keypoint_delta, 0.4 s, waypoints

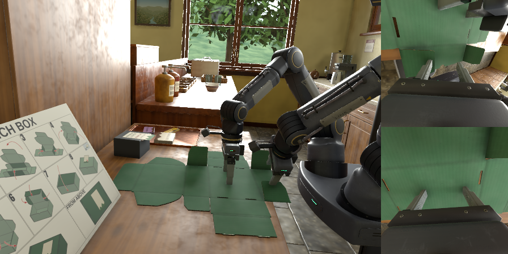R 150 404 901, 0 100 0, 2 0 100, 92. L 277 357 831, 2 80 59, 2 -59 80, 62. Base. Camera 419, 1 26 97, 100 -5 0

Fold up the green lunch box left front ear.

R499511501501499500501500500 L499481481499517488498509472 B500500500
